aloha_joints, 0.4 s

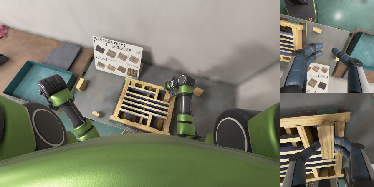R joints 7 -9 104 35 -89 100, 418 -213 928, -2 -8 -100, -29 -96 8, 30, tips 0 -24 145, 12 23 147, -12 23 146. L joints 31 -14 140 -30 -97 -141, 304 418 1114, 0 0 -100, 15 99 0, 22, tips 0 21 146, 12 -18 146, -12 -19 147. Torso joints 799. Base. Head 0 69. Camera 87 0 1778, 36 0 -93, 0 -100 0
[0.543, -0.238, 2.436, -0.520, -1.689, -2.466, 0.17, 0.000, 0.021, 0.146, 0.012, -0.018, 0.146, -0.012, -0.019, 0.147, 0.130, -0.155, 1.813, 0.608, -1.547, 1.750, 0.24, 0.000, -0.024, 0.145, 0.012, 0.023, 0.147, -0.012, 0.023, 0.146, 0.799, 0.000, 0.000, 0.000, -0.002, 1.201]

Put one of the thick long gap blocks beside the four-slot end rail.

[0.542, -0.237, 2.435, -0.521, -1.689, -2.466, 0.17, 0.000, 0.021, 0.146, 0.012, -0.018, 0.146, -0.012, -0.019, 0.147, 0.216, -0.163, 1.794, 0.704, -1.563, 1.663, 0.12, 0.000, -0.002, 0.137, 0.012, 0.003, 0.140, -0.012, 0.003, 0.139, 0.799, 0.000, 0.000, 0.000, -0.001, 1.200]
